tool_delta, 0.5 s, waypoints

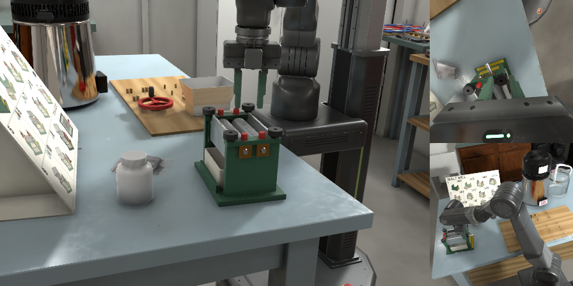R 77 281 959, 0 100 0, 100 0 2, 34. Base. Camera 1256, 1 36 93, 100 -3 0

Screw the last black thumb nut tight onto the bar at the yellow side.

R500500500500500439500 B500500500
